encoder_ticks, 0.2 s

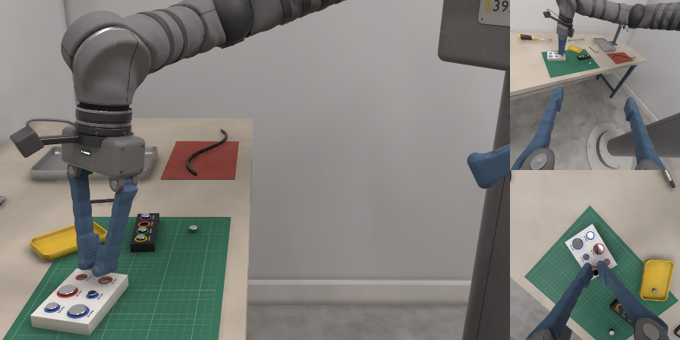R joints 68 31 -69 68 -144 97 -9, 686 -238 47, 17 4 -98, 22 -98 0, 10. L joints 15 41 -7 133 -116 94 -53, 397 110 223, 14 -85 -51, -97 -21 9, 124. Camera 947 347 409, -62 -69 -37, -75 67 0
2816,2401,1262,2819,407,3155,1947,10,2220,2518,1965,3557,730,3113,1450,124

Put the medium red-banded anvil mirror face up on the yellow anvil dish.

2825,2438,1266,2820,427,3157,1911,9,2220,2517,1965,3557,729,3113,1450,124
